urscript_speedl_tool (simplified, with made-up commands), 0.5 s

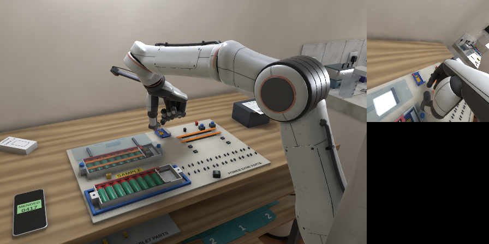R -56 462 882, -2 100 -3, 49 3 87, 4, tips 24 48 155, 25 84 157, 9 62 105, -14 57 94, -30 56 84. Base. Camera 1360, 2 45 89, 100 -4 0

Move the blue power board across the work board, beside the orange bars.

speedl(in_tool([0.010, 0.051, 0.015, -0.01, 0.01, 0.51]), a=5)
rq_move(250)
set_thumb([0.000, 0.002, -0.001])
set_index([0.000, 0.004, 0.001])
set_middle([0.000, -0.001, 0.000])
set_ring([-0.002, 0.000, -0.002])
set_little([0.000, 0.000, 0.000])
set_base([0.000, 0.000, 0.000])
